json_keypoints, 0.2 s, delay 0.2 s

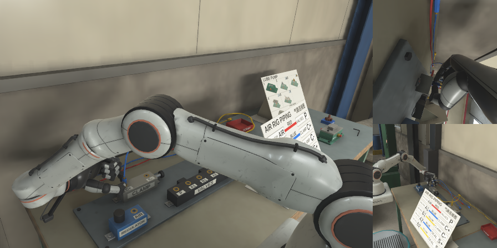R 661 71 61, -45 -80 -39, 86 -50 5, 1, tips 22 50 154, 26 81 156, 9 64 89, -14 61 79, -31 59 72. Base. Camera 3 441 627, 66 -63 -42, -67 -74 5
{"arm": {"points": [714.9, 168.0, 108.4, 652.3, 76.8, 60.8, 670.5, 66.2, 61.8], "thumb": [21.9, 50.0, 153.8], "index": [25.8, 81.2, 156.1], "middle": [9.2, 63.7, 88.9], "ring": [-14.1, 60.5, 79.4], "little": [-31.2, 59.5, 72.5]}, "base": [0.0, 0.0, 0.000]}

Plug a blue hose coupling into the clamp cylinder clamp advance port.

{"arm": {"points": [713.8, 167.4, 109.2, 644.7, 79.9, 61.5, 676.0, 61.7, 63.1], "thumb": [23.2, 38.9, 155.3], "index": [24.3, 93.8, 156.1], "middle": [9.2, 62.7, 95.9], "ring": [-14.1, 59.5, 83.9], "little": [-30.7, 57.5, 76.0]}, "base": [-0.1, 0.0, 0.000]}
